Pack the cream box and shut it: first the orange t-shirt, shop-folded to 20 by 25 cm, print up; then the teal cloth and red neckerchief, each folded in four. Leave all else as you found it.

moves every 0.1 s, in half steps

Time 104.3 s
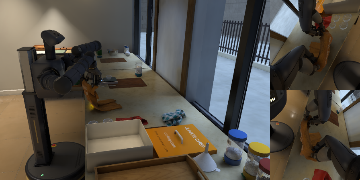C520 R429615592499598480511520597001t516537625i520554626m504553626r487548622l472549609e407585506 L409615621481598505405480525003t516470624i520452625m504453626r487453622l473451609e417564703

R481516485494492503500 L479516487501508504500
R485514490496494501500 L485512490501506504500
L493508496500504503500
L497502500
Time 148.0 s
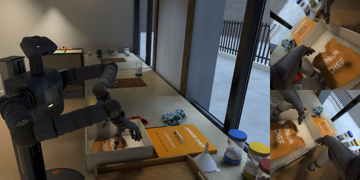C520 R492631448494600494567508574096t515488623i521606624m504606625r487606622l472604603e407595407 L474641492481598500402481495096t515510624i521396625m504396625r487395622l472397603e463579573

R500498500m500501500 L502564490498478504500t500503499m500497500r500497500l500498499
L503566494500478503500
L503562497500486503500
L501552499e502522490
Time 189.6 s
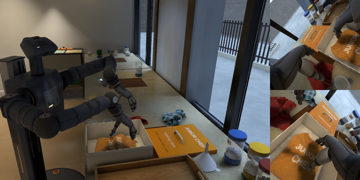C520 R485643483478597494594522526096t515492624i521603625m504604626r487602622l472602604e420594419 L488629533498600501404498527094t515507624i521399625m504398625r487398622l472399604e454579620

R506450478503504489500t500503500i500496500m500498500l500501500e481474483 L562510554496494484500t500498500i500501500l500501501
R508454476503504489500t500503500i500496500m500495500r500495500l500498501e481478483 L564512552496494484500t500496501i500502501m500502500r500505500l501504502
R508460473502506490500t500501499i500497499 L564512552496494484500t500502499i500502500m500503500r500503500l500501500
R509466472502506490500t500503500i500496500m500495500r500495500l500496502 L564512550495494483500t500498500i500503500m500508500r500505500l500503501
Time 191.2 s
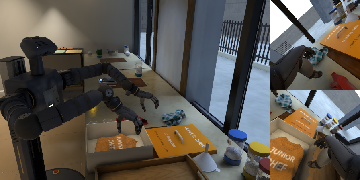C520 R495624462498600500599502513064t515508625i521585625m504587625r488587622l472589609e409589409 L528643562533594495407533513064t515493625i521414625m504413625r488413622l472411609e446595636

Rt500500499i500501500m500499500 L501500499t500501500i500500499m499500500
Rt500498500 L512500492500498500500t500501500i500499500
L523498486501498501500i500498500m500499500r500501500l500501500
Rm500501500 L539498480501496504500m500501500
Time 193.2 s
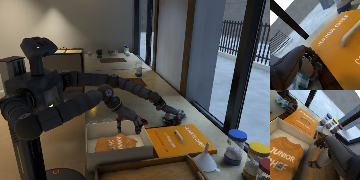C520 R495623462498600500599502513064t515507625i521586625m504586625r488587622l472589609e409589409 L565664545514599500401514502056t515489624i521418625m504417625r488417622l472415609e465605588

hold
hold
hold
L500500500t500495500i500505500m500505500r500505500l500506500
hold
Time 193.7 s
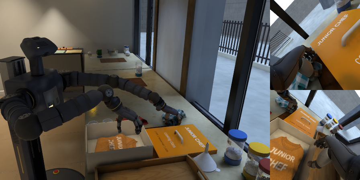C520 R495624462498600500599502513064t515507625i521586625m504586625r488587622l472589609e409589409 L565664546515599500401515502052t515487624i521420625m504420625r488419622l472418609e465606588

Lt500495500i500505500m500505500r500505500
Lt500496500i500505500m500505500r500505500l500505500
Lt500496500i500505500m500505500r500505500l500506500
Lt500496500i500505500m500505500r500505500
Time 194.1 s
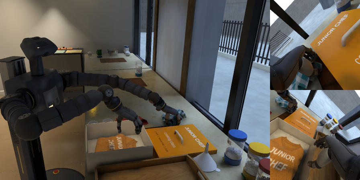C520 R495624462498600500599502513064t515507625i521586625m504586625r488587622l472589609e409589409 L565664546515599500401515502040t515482624i521427625m504426625r488425622l472425609e465606588

Lt500496500i500505500m500505500r500505500l500505500
Lt500496500i500505500m500505500r500505500l500505500
Lt500496500i500505500m500505500r500505500l500505500
Lt500496500i500505500m500505500r500505500l500505500
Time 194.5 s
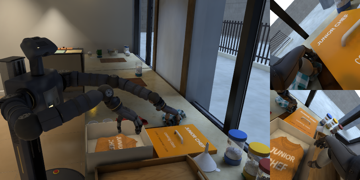C520 R495624462498600500599502513064t515507625i521586625m504586625r488587622l472589609e409589409 L565664546515599500401515502031t515478624i521432625m504431625r488431622l472430609e465606588

Lt500495500i500505500m500505500r500505500l500505500
Lt500495500i500505500m500505500r500505500l500505500
Lt500495500i500505500m500505500r500505500l500505500
Lt500495500i500505500m500505500r500505500l500505500
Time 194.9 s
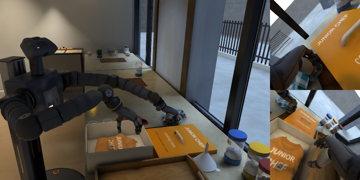C520 R495624462498600500599502513064t515507625i521586625m504586625r488587622l472589609e409589409 L565664546515599500401515502020t515472625i521438625m504437625r488437622l472436609e465606588

Lt500495500i500505500m500505500r500505500l500505500
Lt499495500i500505500m500505500r500505500l500505500
Lt499495500i500505500m500506500r500506500l500505500
Lt500495500i500506500m500506500r500506500l501505500
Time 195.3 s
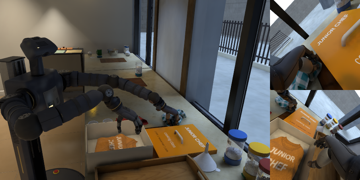C520 R495624462498600500599502513064t515507625i521586625m504586625r488587622l472589609e409589409 L565664546515599500401515502006t515466625i521444626m504444626r488444622l472443609e465606588

Lt500495500i500506500m500506500r500506500l501505500
Lt500494500i500506500m500506500r500506500l500505500
Lt500494500i500506499m500506500r500506500l500505500
Lt500494499l500504500
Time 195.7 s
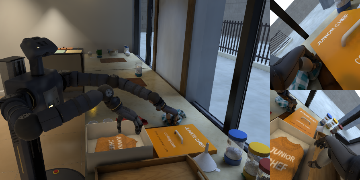C520 R495624462498600500599502513064t515507625i521586625m504586625r488587622l472589609e409589409 L565664546515599500401515502000t515462625i521449626m504450626r488450622l472449609e465606588

Lt500492499i500505498m500503499
Lt501491497i499506498
Lt501486495i499508497m501504497
Lt502481493i498511496m501506497
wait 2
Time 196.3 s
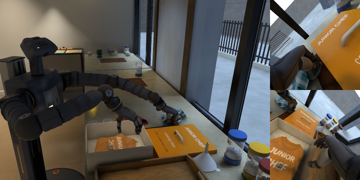C520 R495624462498600500599502513064t515507625i521586625m504586625r488587622l472589609e409589409 L565664546515599500401515502000t515461625i521449626m504451626r488453622l472451609e465606588

hold
hold
hold
hold
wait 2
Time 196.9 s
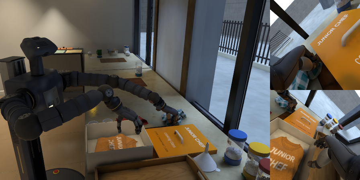C520 R495624462498600500599502513064t515507625i521586625m504586625r488587622l472589609e409589409 L565664546515599500401515502000t515461625i521449626m504452626r488453622l472451609e465606588

hold
hold
hold
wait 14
L499488501
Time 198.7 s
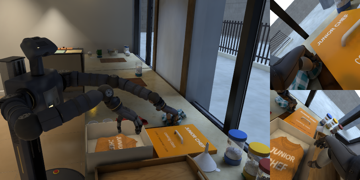C520 R495624462498600500599502513064t515507625i521586625m504586625r488587622l472589609e409589409 L565664546514599500401514502000t515460625i521449626m504452626r488453622l472451609e465606588

L497476500
L497460503
L494450506
L493440510500500497500
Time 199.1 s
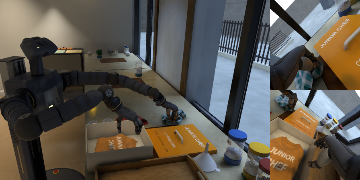C520 R495624462498600500599502513064t515507625i521586625m504586625r488587622l472589609e409589409 L564656546515599500401515502000t515460625i521449626m504452626r488453622l472451609e465602591

L490438512499500493500
L487438518499500490500e493458545
L485438522500500489500e489460549
L484438526500500489500
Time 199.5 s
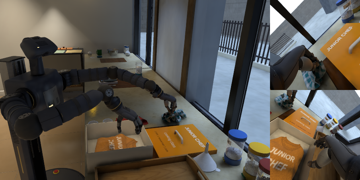C520 R495623462498600500599502513064t515507625i521586625m504586625r488587622l472589609e409589409 L562643550522598500402522502000t515460625i521449626m504452626r488453622l472451609e464594600

L484440526499500490500
L484440526499502490500
L482438525499502490500
L484438524499500490500
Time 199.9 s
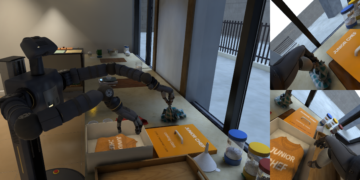C520 R495624462498600500599502513064t515507625i521586625m504586625r488587622l472589609e409589409 L558628556530595499405530503000t515460625i521449626m504452626r488453622l472451609e460589611

L484438521500500489500e484474532
L485436519502500490500e482470528
L485436519500500492500e484476526
L487436518499500490500e482482528
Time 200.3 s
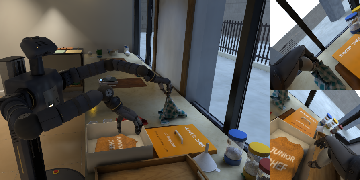C520 R495623462498600500599502513064t515507625i521586625m504586625r488587622l472589609e409589409 L555614560537593499407537503000t515460625i521449626m504452626r488453622l472451609e457583617

L485438517499500490500e482480525
L485438517499500490500e482480522
L485436517500500489500e482480522
L484436515500500489500
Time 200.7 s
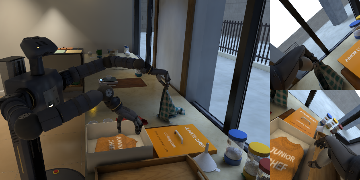C520 R495623462498600500599502513064t515507625i521586625m504586625r488587622l472589609e409589409 L552601564545589499411545503000t515460625i521450626m504452626r488453622l472451609e453579622

L483436514499500490500
L484438512500500492500
L486436511502500490500
L484436510500500489500
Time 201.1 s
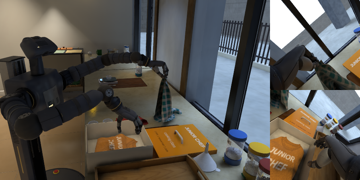C520 R495624462498600500599502513064t515507625i521586625m504586625r488587622l472589609e409589409 L549587566552586499414552503000t515461625i521450626m504452626r488453622l472451609e450576626

L483434508499500490500e484478510
L483436508500500492500e486476505
L484436507500500492500e487476504
L483436505499500493500e490480504
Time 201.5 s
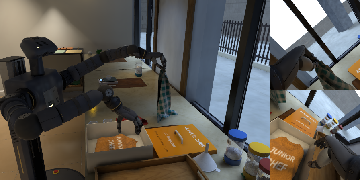C520 R495623462498600500599502513064t515507625i521586625m504586625r488587622l472589609e409589409 L546575568557582499418557502000t515461625i521450626m504452626r488453622l472451609e447572627

L483434505499500493500
L481436507500500492500
L480436505500500492500
L482436504500500492500
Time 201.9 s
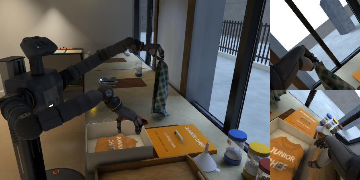C520 R495624462498600500599502513064t515507625i521586625m504586625r488587622l472589609e409589409 L542559569562579498421562502000t515461625i521450626m504452626r488453622l472451609e445568628

L482436501500500492500
L482440501500500492500e489476497
L483446500499500493500
L486458500500500494500
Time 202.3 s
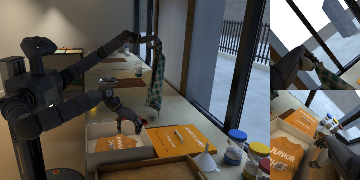C520 R495624462498600500599502513064t515507625i521586625m504586625r488587622l472589609e409589409 L539547569566575498425566502000t515461625i521450626m504452626r488453622l472451609e443564627

L492472500
L497484500
hold
hold
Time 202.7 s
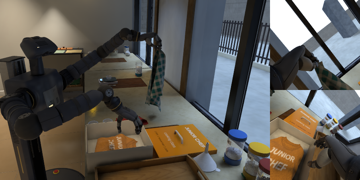C520 R495624462498600500599502513064t515507625i521586625m504586625r488587622l472589609e409589409 L538544569567575499426567502000t515461625i521450626m504452626r488453622l472451609e443562626

hold
hold
hold
hold
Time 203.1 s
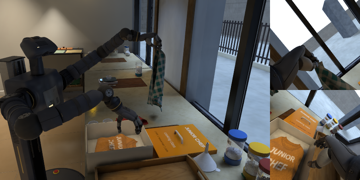C520 R495624462498600500599502513064t515507625i521586625m504586625r488587622l472589609e409589409 L538544569567574498426567502000t515461625i521450626m504452626r488453622l472451609e443562626

hold
hold
hold
hold
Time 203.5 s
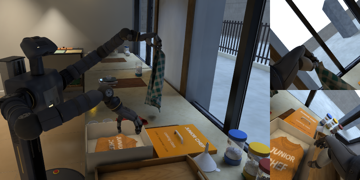C520 R495624462498600500599502513064t515507625i521586625m504586625r488587622l472589609e409589409 L538544569567575498426567502000t515461625i521450626m504452626r488453622l472451609e443562626

hold
hold
hold
hold
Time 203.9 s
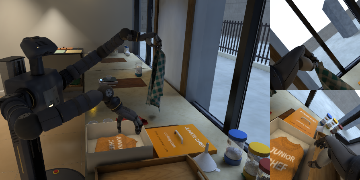C520 R495624462498600500599502513064t515507625i521586625m504586625r488587622l472589609e409589409 L538544569567575498426567502000t515461625i521450626m504452626r488453622l472451609e443562626

hold
hold
hold
hold
